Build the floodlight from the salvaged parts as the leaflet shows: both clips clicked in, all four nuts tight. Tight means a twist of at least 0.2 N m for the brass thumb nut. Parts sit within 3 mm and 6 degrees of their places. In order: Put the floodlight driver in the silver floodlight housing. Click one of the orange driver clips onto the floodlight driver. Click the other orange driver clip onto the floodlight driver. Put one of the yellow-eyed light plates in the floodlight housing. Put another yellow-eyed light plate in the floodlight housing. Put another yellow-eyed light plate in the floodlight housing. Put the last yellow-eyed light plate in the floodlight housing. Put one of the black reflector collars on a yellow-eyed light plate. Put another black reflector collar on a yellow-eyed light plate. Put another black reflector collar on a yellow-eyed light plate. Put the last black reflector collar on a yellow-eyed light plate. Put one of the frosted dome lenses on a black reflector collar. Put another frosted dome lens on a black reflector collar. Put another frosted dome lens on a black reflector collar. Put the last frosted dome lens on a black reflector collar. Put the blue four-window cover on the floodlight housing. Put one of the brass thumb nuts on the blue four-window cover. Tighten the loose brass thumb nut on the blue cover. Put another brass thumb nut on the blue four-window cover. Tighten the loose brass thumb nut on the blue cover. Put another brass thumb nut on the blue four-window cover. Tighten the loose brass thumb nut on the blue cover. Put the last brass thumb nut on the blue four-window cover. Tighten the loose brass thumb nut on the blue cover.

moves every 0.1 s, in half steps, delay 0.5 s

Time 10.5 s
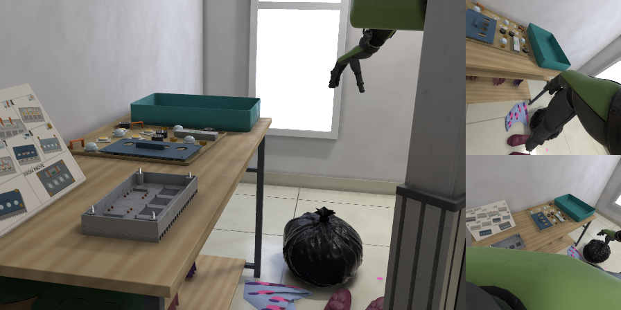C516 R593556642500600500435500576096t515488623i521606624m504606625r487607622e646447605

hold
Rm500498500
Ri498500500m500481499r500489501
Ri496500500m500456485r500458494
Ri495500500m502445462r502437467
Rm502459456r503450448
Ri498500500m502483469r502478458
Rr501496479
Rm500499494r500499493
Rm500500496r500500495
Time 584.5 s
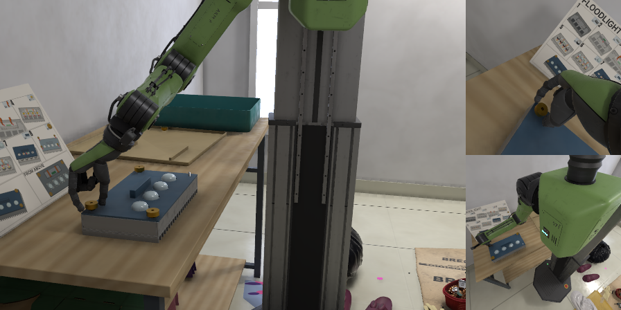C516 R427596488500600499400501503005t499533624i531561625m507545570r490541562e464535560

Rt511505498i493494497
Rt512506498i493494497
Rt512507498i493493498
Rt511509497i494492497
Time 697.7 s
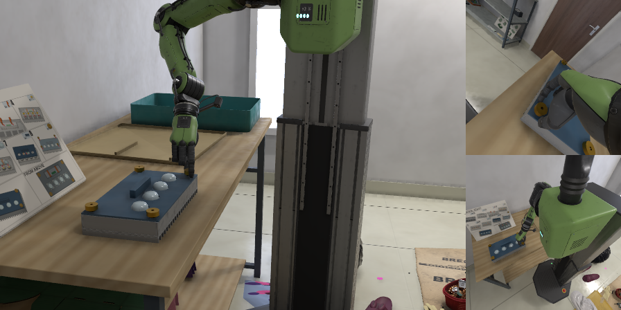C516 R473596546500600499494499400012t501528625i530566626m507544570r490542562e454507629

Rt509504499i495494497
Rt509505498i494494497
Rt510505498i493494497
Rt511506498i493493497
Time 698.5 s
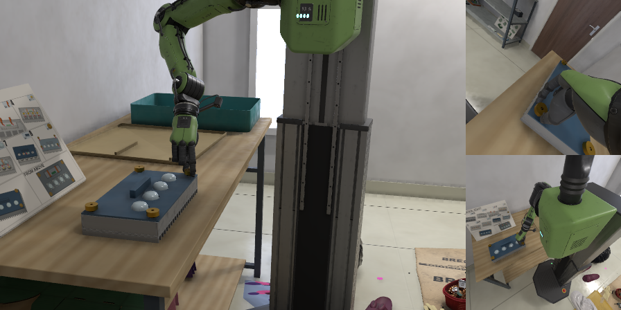C516 R473596546500600499494499400006t505532624i525563626m507544570r490542562e454507629

Rt502497500i498502500
Rt502495500i499504500
Rt499496500i501504500
Rt492499500i507502500
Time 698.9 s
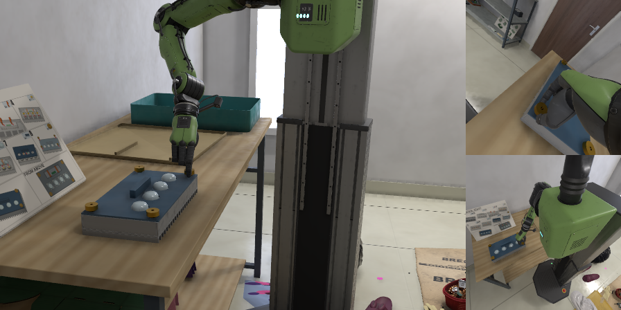C516 R473597546500600499494499400011t514529624i516566625m507544570r490542562e454507629

Rt485503500i513497500
Rt484508500i515493500
Rt490509500i510492500
Rt498509500i502491499
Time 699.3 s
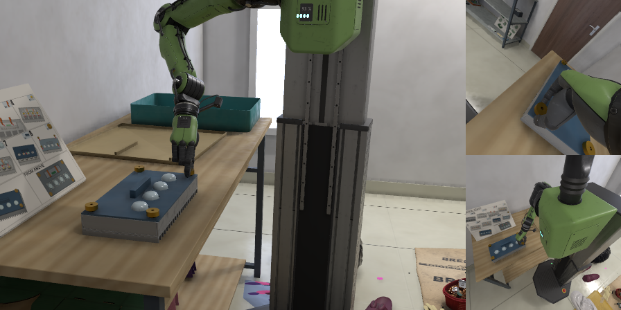C516 R473596546500600499494499400017t516525624i515569626m507544570r490542562e454507629

Rt506510499i496490498
Rt508510499i494490498
Rt508505499i495493498
Rt508504500i495494498
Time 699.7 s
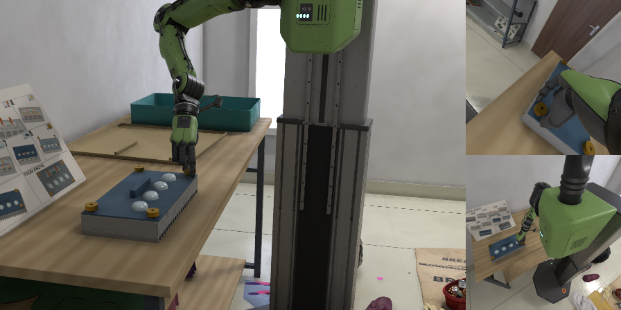C516 R473596546500600499494499400009t499530625i531564626m507544570r490542562e454507629

Rt509504499i494494497
Rt510505499i494494497
Rt511505498i493494497
Rt511506498i493493498
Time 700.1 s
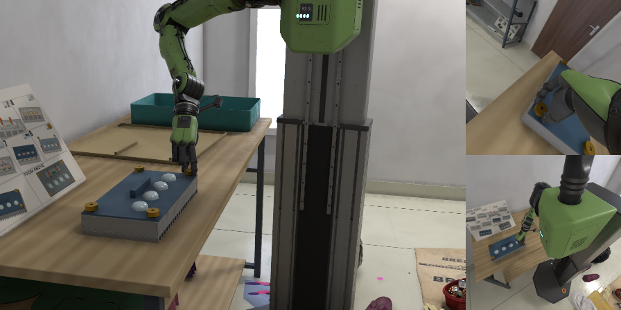C516 R473596546500600499494499400001t501536624i529560626m507544570r490542562e454507629

Rt511507497i493492497
Rt510509497i495491497
hold
R502500501t503499500i498501500
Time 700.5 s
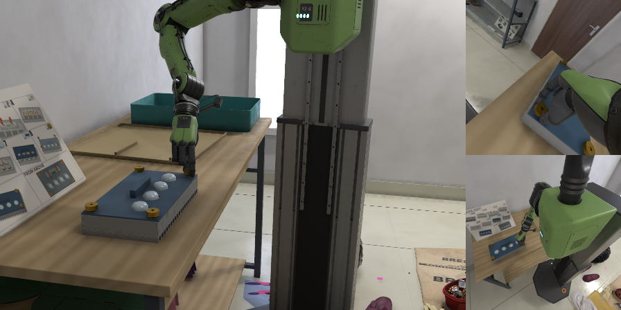C516 R473596546500600499494499400007t506532625i524563626m507544570r490542562e454507629

Rt502496500i499504500
Rt500495500i499504500
Rt495497500i504503500
Rt487501500i511499500
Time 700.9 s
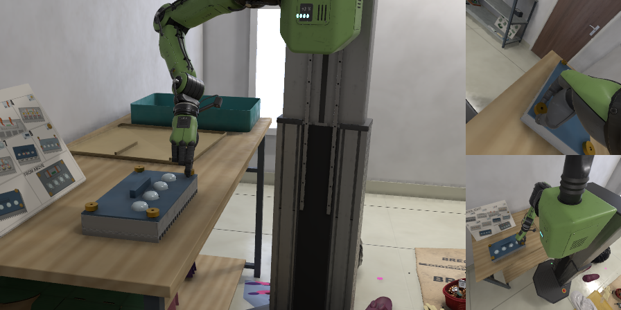C516 R473597546500600499494499400011t515529624i516565626m507544570r490542562e454507629

Rt483506500i515494500
Rt486508500i513492500
Rt495509499i505492499
Rt504510499i498491498
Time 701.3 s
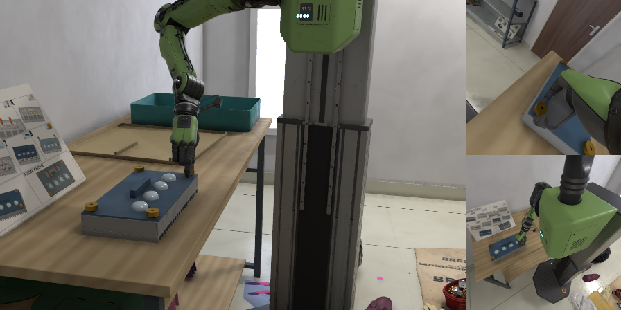C516 R473596546500600499494499400017t515525625i516570626m507544570r490542562e454507629

Rt509511499i494490498
Rt509506500
Rt508504500i495493498
Rt509504500i495494498
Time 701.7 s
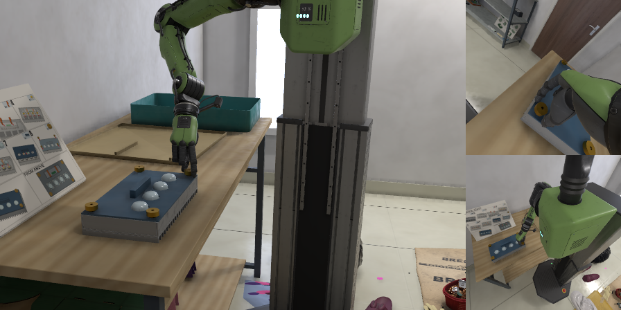C516 R473597546500600499494499400006t498532625i532562626m507544570r490542562e454507629

Rt510504499i494494497
Rt510505498i493494497
Rt511506498i493493497
Rt511507497i493492497
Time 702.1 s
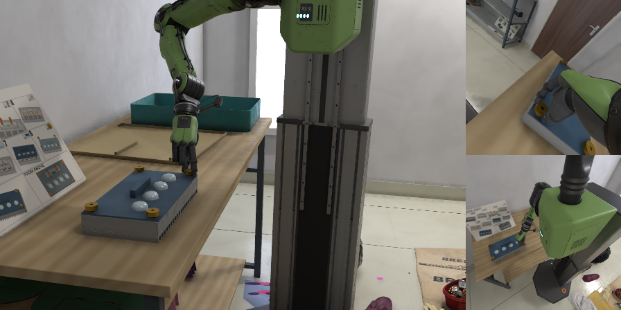C516 R473596546500600499494499400002t502535625i529560626m507544570r490542562e454507629

Rt510508497i494491497
Rt509509497
Rt504499500i497500500
Rt502496500i498503500
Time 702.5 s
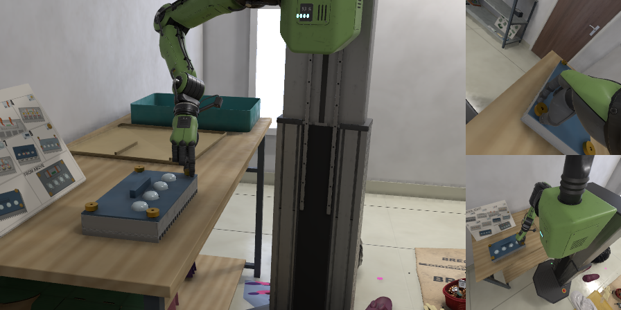C516 R473596546500600499494499400008t508531625i522564626m507544570r490542562e454507629

Rt501495500i499504500
R500500500t497496500i502503500
Rt491499500i509501500
Rt485504500i515496500
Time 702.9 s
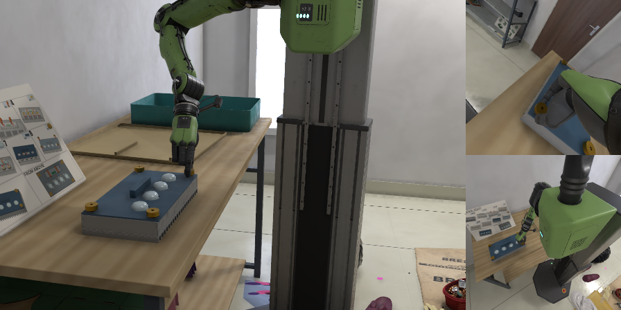C516 R473597546500600499494499400011t516529624i515566626m507544570r490542562e454507629

Rt485508500i515493500
Rt491509500i508492500
Rt500510500i500491499
Rt507511499i495489498
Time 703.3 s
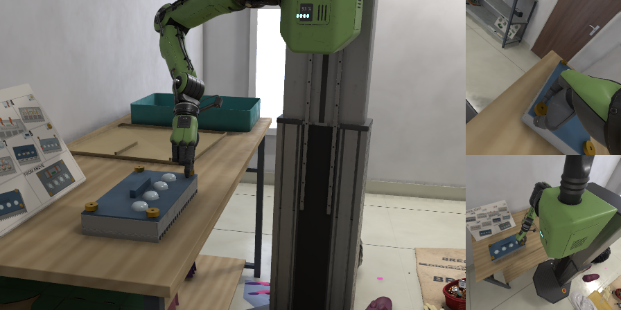C516 R473597546500600499494499400018t513524625i518570626m507544570r490542562e454507629

Rt508510499i494490497
Rt508505500i495493498
Rt508504499i494494497
Rt509504499i494494497
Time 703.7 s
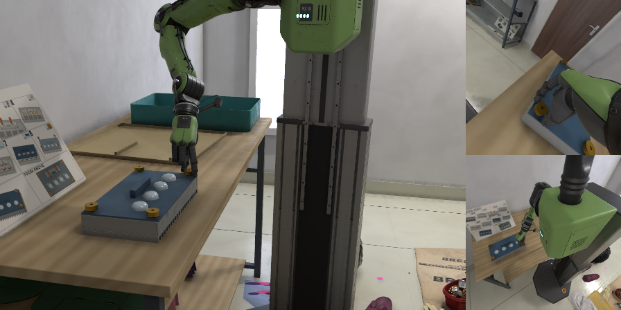C516 R473597546500600499494499400004t499533625i531561626m507544570r490542562e454507629

Rt510504498i493494497
Rt510505498i493493497
Rt511506497i493492497
Rt510508497i494491497
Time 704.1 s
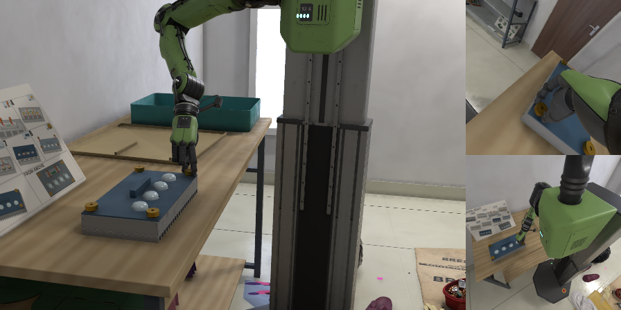C516 R473597546500600499494499400002t503535625i529561626m507544570r490542562e454507629

Rt509509497i495490497
hold
Rt502498500i498502500
Rt501495500i499504500
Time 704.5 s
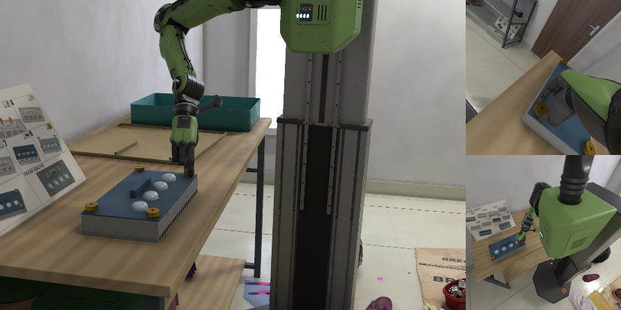C516 R473597546500600499494499400009t510531624i521565626m507544570r490542562e454507629

Rt499495500i500504500
Rt494497500i506502500
Rt487502500i513498500
Rt484507500i516494500
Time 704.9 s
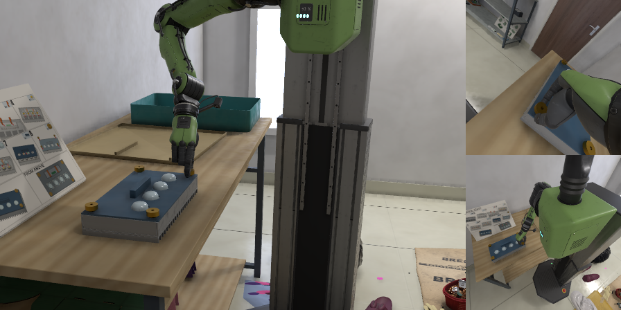C516 R473597546500600499494499400011t516529624i515566626m507544570r490542562e454508629

Rt488509500i511492500
Rt496509500i503492499
Rt504510499i496490498
Rt508510499i494489498
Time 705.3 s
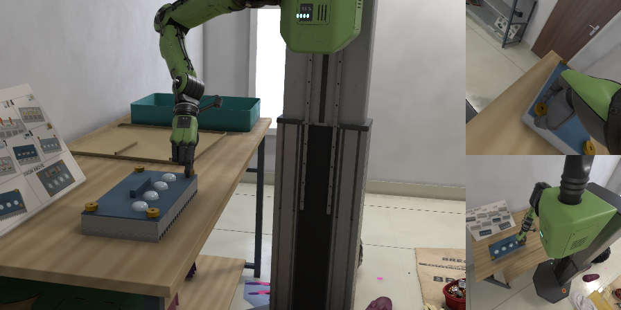C516 R473597546500600499494499400017t510525624i521569626m507544570r490542562e454507629

Rt509505500i495492498
Rt508504500i495493498
Rt509504499i495494497
Rt510504498i494494497
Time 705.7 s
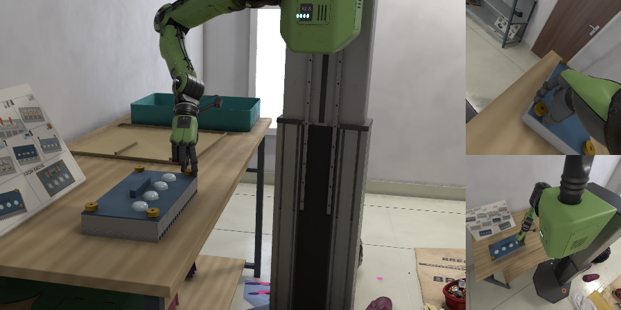C516 R473597546500600499494499400002t500535625i530560625m507544570r490542562e454507629

Rt510505498i493494497
Rt511506498i492493497
Rt511507498i493492497
Rt510508497i494491497
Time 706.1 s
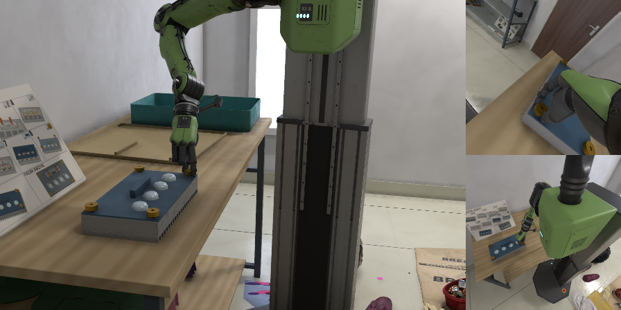C516 R473596546500600499494499400003t503534625i528561626m507544570r490542562e454507629

Rt508509497
Rt504499500i498500500
Rt501496500i499504500
Rt500495500i499504500
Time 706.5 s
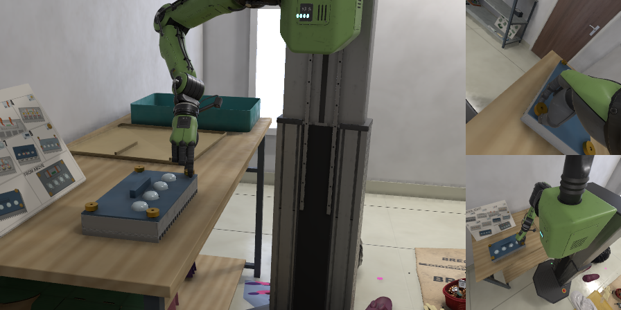C516 R473597546500600499494499400010t511530625i519565626m507544570r490542562e454507629

Rt496497500i503503500
Rt489500500i510500500
Rt484505500i515495500
Rt485508500i514492500
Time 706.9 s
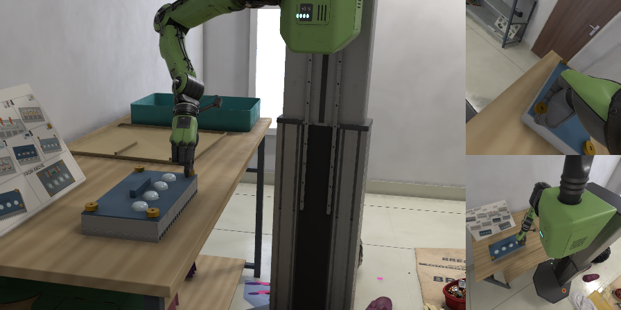C516 R473597546500600499494499400013t516528625i515567626m507544570r490542562e454507629

Rt493509500i507492500
Rt502510500i499491499
Rt508511499i494490498
Rt509507500
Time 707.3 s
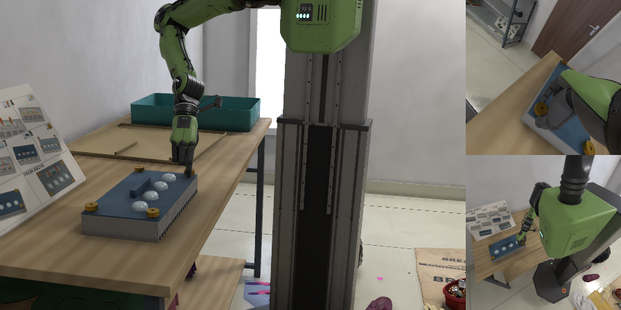C516 R473597546500600499494499400015t506526625i524569626m507544570r490542562e454507629

Rt508504499i495493498
Rt509504499i495493497
Rt509504498i494494497
Rt510505498i493494497
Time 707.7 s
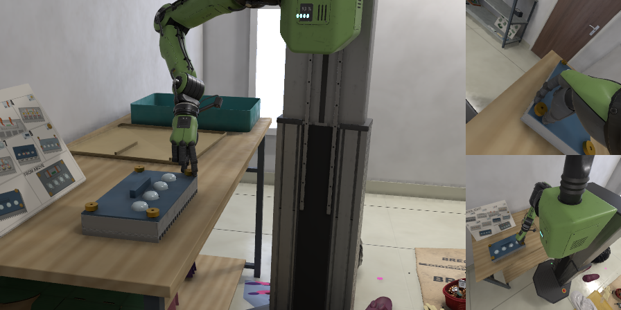C516 R473597546500600499494499400001t501536625i530560626m507544570r490542562e454507629

Rt511505498i493493497
Rt510507498i493492497
Rt510508497i494491497
Rt509509497
